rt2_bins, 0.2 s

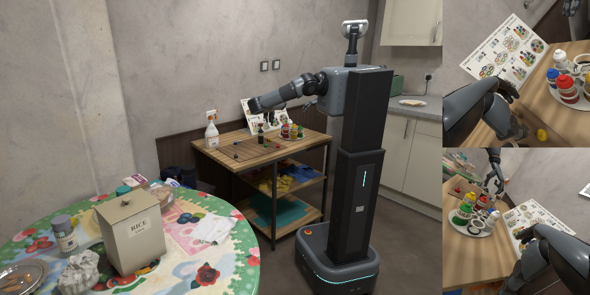R 707 -161 135, 7 28 -96, 26 92 29, 96, tips 17 -13 122, 29 106 123, 6 107 125, -18 107 121. L 550 248 149, 1 0 -100, -100 6 -1, 58, tips 17 -9 124, 27 -84 125, 6 -84 125, -13 -41 66. Base. Camera -1325 985 762, 91 -18 -37, -21 -98 -5

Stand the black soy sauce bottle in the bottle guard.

0 128 128 128 128 128 128 1 128 128 128 128 128 128 128 128 128 128 128 128 114 160 127 128 127 133 100 128 128 128 128 128 128 128 128 128 128 128 128 128 128 128
